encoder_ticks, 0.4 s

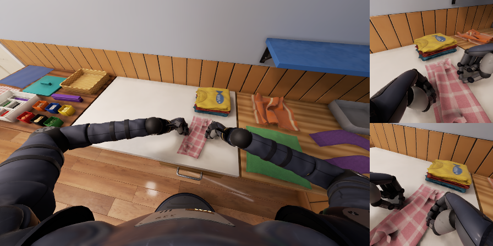R joints 29 51 -59 126 20 -61 89, 457 -114 822, 5 46 -89, 99 -17 -3, 0, tips 16 41 121, 18 53 122, 7 43 71, -10 41 63, -21 39 57. L joints 60 38 -90 109 34 -40 83, 477 -10 814, -14 -49 -86, -96 27 0, 0, tips 16 -42 121, 18 -53 121, 6 -43 71, -10 -40 63, -21 -39 57. Torso joints 674. Base. Head 0 53. Camera 124 0 1376, 60 0 -80, 0 -100 0
2383,2625,1380,3477,2279,1349,3066,0,16,41,121,18,53,122,7,43,71,-10,41,63,-21,39,57,2727,2480,1021,3289,2434,1596,2990,0,16,-42,121,18,-53,121,6,-43,71,-10,-40,63,-21,-39,57,674,0,0,2048,2047,2655

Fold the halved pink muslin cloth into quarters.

2395,2634,1374,3478,2289,1370,3029,9,15,30,125,15,64,126,7,43,73,-10,41,65,-21,39,59,2734,2481,1023,3296,2442,1586,2989,11,15,-28,125,15,-65,125,6,-43,74,-10,-40,66,-21,-39,60,674,0,0,2048,2047,2655
